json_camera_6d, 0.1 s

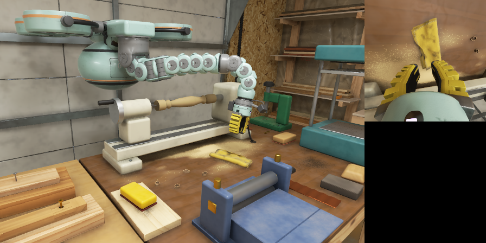R 216 35 964, -19 97 15, -65 -1 -76, 27. Camera 405, 3 -96 -28
{"arm": {"position": [0.216, 0.035, 0.964], "rotation": [0.736, 0.241, -0.633, -0.650, -0.012, -0.760], "gripper": 0.027}}

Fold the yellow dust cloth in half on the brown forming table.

{"done": true}
